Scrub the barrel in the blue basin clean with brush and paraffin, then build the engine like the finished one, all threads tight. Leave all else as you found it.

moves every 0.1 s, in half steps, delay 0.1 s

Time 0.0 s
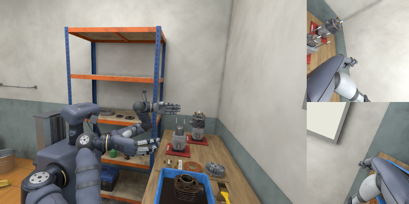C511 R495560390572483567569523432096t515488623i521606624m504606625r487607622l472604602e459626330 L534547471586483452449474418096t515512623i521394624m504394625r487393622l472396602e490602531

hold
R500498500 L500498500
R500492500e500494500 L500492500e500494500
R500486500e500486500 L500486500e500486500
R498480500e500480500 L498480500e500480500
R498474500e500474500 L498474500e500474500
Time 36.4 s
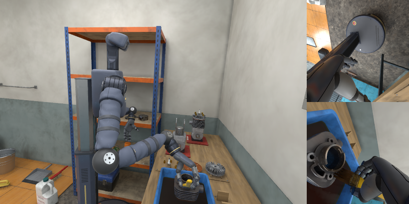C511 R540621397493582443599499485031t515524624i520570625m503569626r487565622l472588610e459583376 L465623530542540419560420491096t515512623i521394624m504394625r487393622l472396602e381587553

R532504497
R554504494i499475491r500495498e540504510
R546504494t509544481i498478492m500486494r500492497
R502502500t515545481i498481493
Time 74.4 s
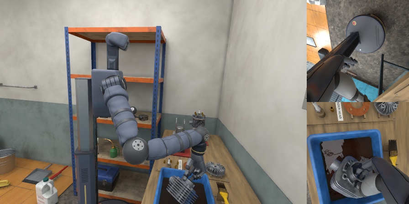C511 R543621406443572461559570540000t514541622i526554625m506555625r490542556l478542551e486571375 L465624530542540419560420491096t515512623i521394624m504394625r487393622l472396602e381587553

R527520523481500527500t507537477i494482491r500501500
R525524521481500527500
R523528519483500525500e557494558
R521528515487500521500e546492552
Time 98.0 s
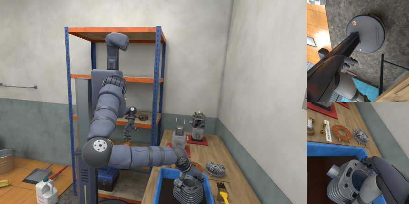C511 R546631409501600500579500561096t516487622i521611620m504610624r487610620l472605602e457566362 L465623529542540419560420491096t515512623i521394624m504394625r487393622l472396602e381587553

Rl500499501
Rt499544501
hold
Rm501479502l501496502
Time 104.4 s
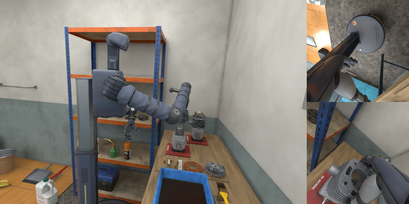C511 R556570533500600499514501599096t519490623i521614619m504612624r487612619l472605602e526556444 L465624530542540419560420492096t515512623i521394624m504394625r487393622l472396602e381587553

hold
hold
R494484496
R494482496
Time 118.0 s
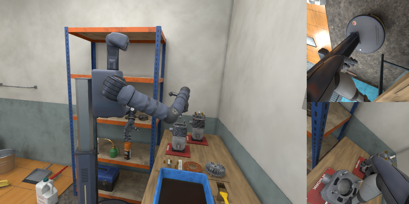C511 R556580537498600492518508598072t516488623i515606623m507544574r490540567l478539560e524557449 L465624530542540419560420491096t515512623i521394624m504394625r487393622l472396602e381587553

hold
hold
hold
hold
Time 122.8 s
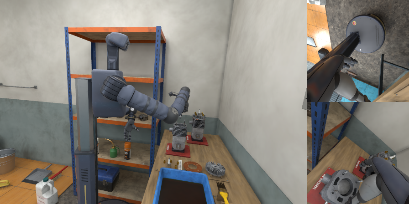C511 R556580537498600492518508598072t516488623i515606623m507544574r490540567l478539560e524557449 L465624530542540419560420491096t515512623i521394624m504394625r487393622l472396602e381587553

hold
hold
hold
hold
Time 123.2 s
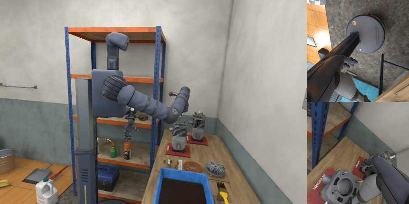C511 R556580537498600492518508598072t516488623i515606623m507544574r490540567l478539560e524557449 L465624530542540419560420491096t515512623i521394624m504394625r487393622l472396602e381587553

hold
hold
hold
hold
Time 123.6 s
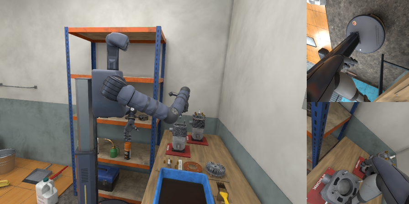C511 R556580537498600492518508598072t516488623i515606623m507544574r490540567l478539560e524557449 L465623530542540419560420491096t515512623i521394624m504394625r487393622l472396602e381587553

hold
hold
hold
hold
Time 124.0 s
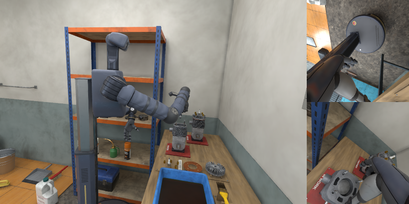C511 R556580537498600492518508598072t516488623i515606623m507544574r490540567l478539560e524557449 L465624530542540419560420491096t515512623i521394624m504394625r487393622l472396602e381587553

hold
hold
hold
R512506455508498490500t500501500i500496501
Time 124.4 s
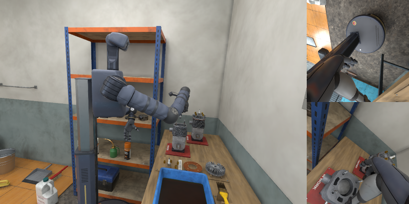C511 R556580537498600492518508598072t516488623i515606623m507544574r490540567l478539560e524557449 L465624530542540419560420491096t515512623i521394624m504394625r487393622l472396602e381587553

R526512411517498477500t499509501i499484501
R529516391521500475500t499512501i499482496
R528518395521500477500t500513499i500485491
R524526411517498481500t500512494i501487484
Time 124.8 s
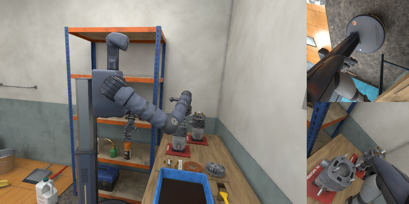C511 R561582522511599502518496598056t515496624i515590624m507544574r490540567l478539560e522565431 L465624530542540419560420492096t515512623i521394624m504394625r487393622l472396602e381587553

R521534427511498486500t500512486i501490488
R519546437508500492500t501511484i501497493
R520556441504500498500t501508491i500502500
R518568449500500502500t500507498i501493498m500500499r500500498l501501498
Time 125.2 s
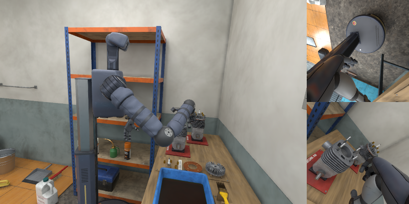C511 R567591504523597513516484597031t516514609i516577608m507544574r490540567l478539560e514572412 L465624530542540419560420492096t515512623i521394624m504394625r487393622l472396602e381587553

R516578457496500506500t500502498i500498499m499500500r500500499l501500500
R511584468494500510500t500504497i501496498m500500499l501500499
R509586476493500512500t501511495i501492497m500500497r500500498l500500498
R509586478493500512500t500500499i500500501m500500501r500500501l500500501
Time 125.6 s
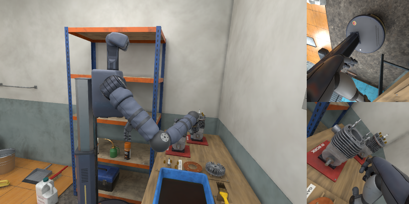C511 R570606495518598511517486598025t516519607i517574607m506544574r490540565l479539559e509576407 L465623529542540419560420491096t515512623i521394624m504394625r487393622l472396602e381587553

R511584478493500512500t500496501i499504502r500500501l500500501
R509586476491500514500m500500502
R509586476491500512500
R509584478493500512500t500499500i500501500
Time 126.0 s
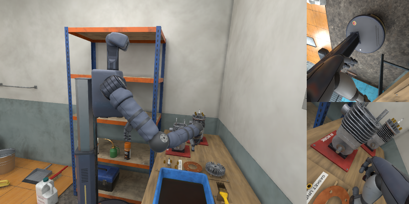C511 R572628489507600504518495598025t516519607i516575608m506543574r490540566l479539560e508578410 L465623529542540419560420491096t515512623i521394624m504394625r487393622l472396602e381587553

R509578478493500512500
R505546486
R502514496
R500500500
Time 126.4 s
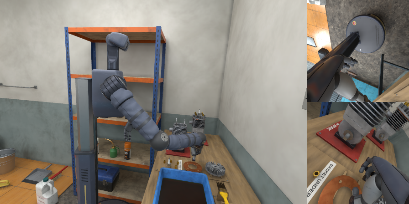C511 R573641485500600500518500598026t516518607i516575608m506543574r490540566l479539560e509579416 L465624530542540419560420492096t515512623i521394624m504394625r487393622l472396602e381587553

hold
hold
hold
R500524500500502500500
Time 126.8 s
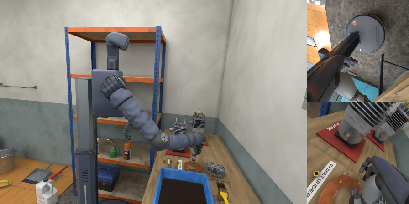C511 R573641486500600500518500598026t516518607i516575608m506543574r490540566l479539560e509579416 L465624530542540419560420491096t515512623i521394624m504394625r487393622l472396602e381587553

R500544500
R500544500
R502532500
R500526500
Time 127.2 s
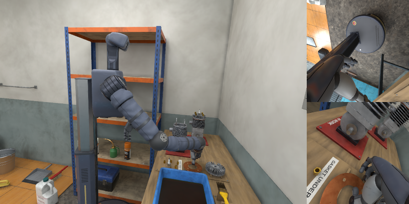C511 R573648486500600500518500598026t516518607i516575608m506543574r490540566l479539560e508580419 L465623530542540419560420491096t515512623i521394624m504394625r487393622l472396602e381587553

R500520500
R500512500
hold
hold
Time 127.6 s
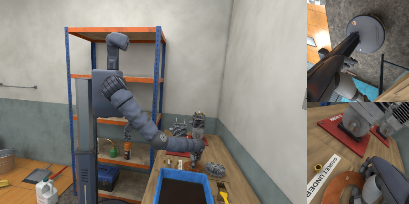C511 R573652486500600500518500598026t516518607i516575608m506543574r490540566l479539560e508581422 L465623530542540419560420491096t515512623i521394624m504394625r487393622l472396602e381587553

Rt500504500i500496500
Rt501505500i501495500
Ri501495500
Rt500502500i500495500
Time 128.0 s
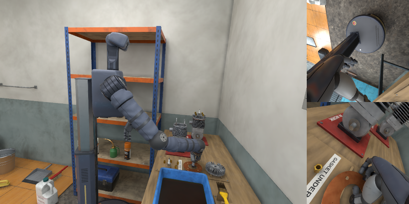C511 R573652486500600500518500598020t517522607i517571608m506543574r490540566l479539560e508581422 L465623530542540419560420491096t515512623i521394624m504394625r487393622l472396602e381587553

Ri501495500
Rt500502500i501495500
Rt500500499i500499499
Rt500502498i500498498m500500498r500500499l500500499
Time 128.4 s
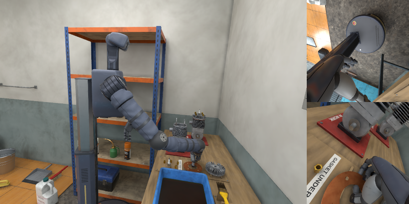C511 R573652486500600500518500598017t517523607i518567608m506543574r490540566l479539560e508581422 L465624530542540419560420491096t515512623i521394624m504394625r487393622l472396602e381587553

Rt500505498i500495497m500500497r500500497l501500497
Ri501495498m500500497
Rt501506499i501494498m500500497r500500497l501501497
Ri501493498m500500497r500500497
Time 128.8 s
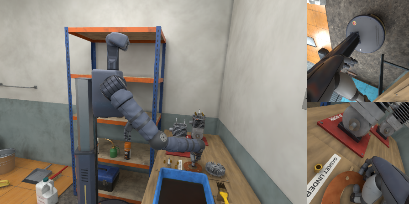C511 R573652485500600500518500598016t517525606i517567607m506544571r490540563l479539557e508581422 L465623530542540419560420491096t515512623i521394624m504394625r487393622l472396602e381587553

Rm500500497l500500498
Rm500500497r500500497l500500498
hold
Rt500505498m500500497r500501497l500501498
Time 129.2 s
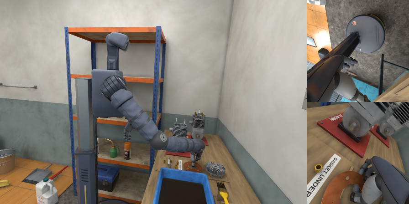C511 R573652486500600500518500598015t517525606i517567607m506544568r490540560l479540554e508581422 L465623530542540419560420491096t515512623i521394624m504394625r487393622l472396602e381587553

hold
R500496500m500500497r500501498l500501498
R500484500
R500468502
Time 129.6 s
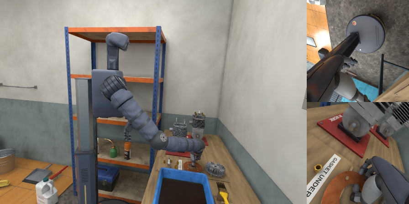C511 R573652486500600500518500598015t517526606i517567608m506544564r490541557l478541552e508581421 L465624530542540419560420491096t515512623i521394624m504394625r487393622l472396602e381587553

R498452504t500504499i501495499m500501499r499501499l500501499
R496436510t500503499i500496500m500501501r499501500l500500501
R495416516500500502500m500500502r500501502
R493402522t500503498m500500503r500500502l501499502e517476477
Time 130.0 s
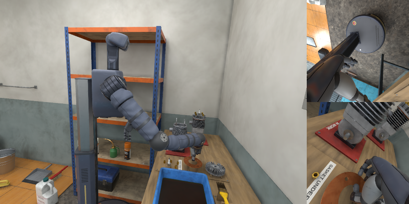C511 R573640487500600500518500598014t517526607i517565608m506544564r490542557l478541552e508580417 L465623529542540419560420491096t515512623i521394624m504394625r487393622l472396602e381587553

R491396524e521472481
R489396526
R489398532
R486404539
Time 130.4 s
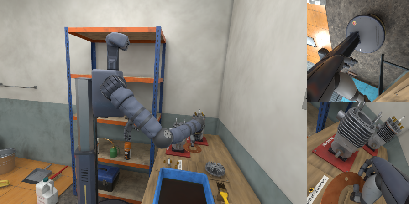C511 R571617493500600500519500598014t517526607i517565608m506544566r490542559l479541553e513574413 L465623529542540419560420491096t515512623i521394624m504394625r487393622l472396602e381587553

R480412549
R477418559
R473424567
R469428573
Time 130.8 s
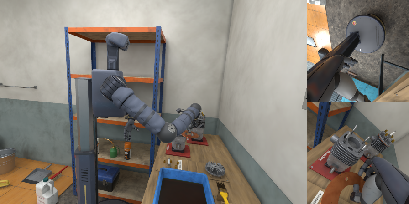C511 R566598504500600500518500598014t517526607i517565608m506544566r490542559l479541553e518569418 L465624529542540419560420491096t515512623i521394624m504394625r487393622l472396602e381587553

R469430575
R471434569
R482460543
R493486514
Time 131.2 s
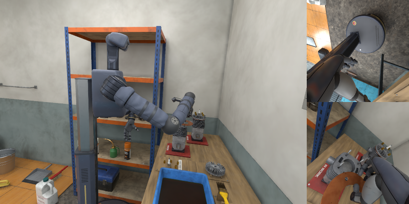C511 R560584519500600500518500598013t517526607i517565608m506544566r490542559l479541553e523564429 L465624530542540419560420492096t515512623i521394624m504394625r487393622l472396602e381587553

hold
hold
hold
hold
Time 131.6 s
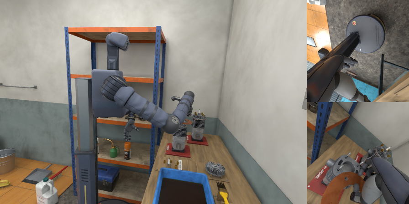C511 R560583520500600500518500598013t517526607i517565608m506544566r490542559l479541553e523563431 L465623529542540419560420491096t515512623i521394624m504394625r487393622l472396602e381587553

R500500538498498498500
R497498574496498494500
R496496592496498494500
R496498590496498494500
